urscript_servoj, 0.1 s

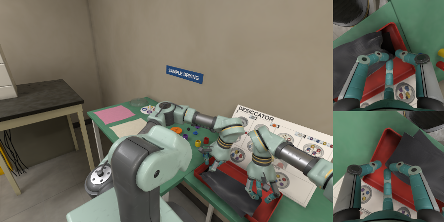R joints 105 13 -96 88 -122 124 121, 501 -63 67, 0 -21 -98, 0 98 -21, 13, tips 0 -27 147, 11 4 143, -4 -1 142. L joints 104 26 -94 99 -126 127 117, 490 142 63, 0 21 -98, 0 98 21, 14, tips 0 26 147, 9 -2 142, -8 -2 142. Torso joints 246. Base. Camera -50 -138 616, 60 67 -44, 76 -65 3
servoj([1.8367, 0.2347, -1.6796, 1.5429, -2.1249, 2.1565, 2.1079]) # right
rq_move(232) # right
set_thumb([0.000, -0.027, 0.147]) # right
set_index([0.011, 0.004, 0.143]) # right
set_middle([-0.004, -0.001, 0.142]) # right
servoj([1.8095, 0.4517, -1.6418, 1.7217, -2.2011, 2.2105, 2.0471]) # left
rq_move(231) # left
set_thumb([0.000, 0.026, 0.147]) # left
set_index([0.009, -0.002, 0.142]) # left
set_middle([-0.008, -0.002, 0.142]) # left
set_torso([0.246])
set_base([0.000, 0.000, 0.0000])

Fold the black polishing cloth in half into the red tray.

servoj([1.8166, 0.2179, -1.6990, 1.4748, -2.1365, 2.1298, 2.0701]) # right
rq_move(255) # right
set_index([0.005, 0.003, 0.140]) # right
set_middle([0.004, -0.002, 0.138]) # right
servoj([1.7913, 0.4370, -1.6584, 1.6622, -2.2136, 2.1825, 2.0165]) # left
rq_move(255) # left
set_index([0.002, -0.001, 0.139]) # left
set_middle([-0.001, -0.001, 0.139]) # left
set_base([0.000, 0.000, -0.0004])
